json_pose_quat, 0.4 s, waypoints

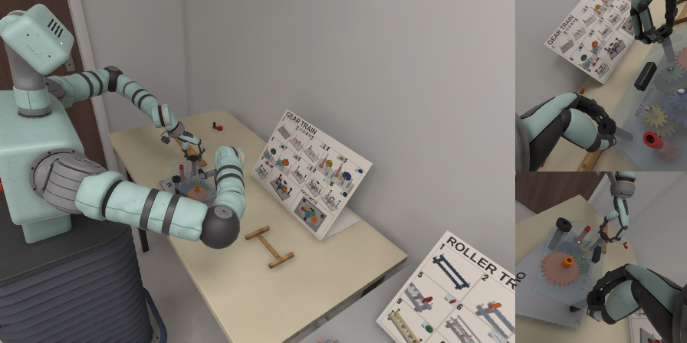R 483 -109 96, -1 -2 -100, 37 93 -2, 22, tips 11 22 104, 21 56 105, 4 56 105. L 484 103 96, 0 0 -100, -96 29 0, 26, tips 11 -20 105, 21 -59 105, 6 -59 105. Base. Camera 47 -869 807, 50 64 -59, 82 -57 7
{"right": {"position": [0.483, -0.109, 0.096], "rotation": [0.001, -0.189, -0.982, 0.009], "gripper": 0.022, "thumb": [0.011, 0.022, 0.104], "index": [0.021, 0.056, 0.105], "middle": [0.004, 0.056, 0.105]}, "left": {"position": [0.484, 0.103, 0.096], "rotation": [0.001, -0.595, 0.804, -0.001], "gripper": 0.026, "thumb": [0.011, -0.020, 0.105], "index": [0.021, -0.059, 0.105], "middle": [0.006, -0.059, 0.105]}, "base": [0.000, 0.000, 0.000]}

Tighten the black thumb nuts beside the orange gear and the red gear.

{"right": {"position": [0.483, -0.109, 0.097], "rotation": [0.000, -0.574, -0.819, 0.003], "gripper": 0.009, "thumb": [0.011, 0.021, 0.104], "index": [0.021, 0.057, 0.105], "middle": [0.004, 0.058, 0.105]}, "left": {"position": [0.484, 0.103, 0.095], "rotation": [0.001, -0.420, 0.907, 0.004], "gripper": 0.007, "thumb": [0.017, -0.056, 0.089], "index": [0.018, -0.043, 0.100], "middle": [0.005, -0.042, 0.099]}}
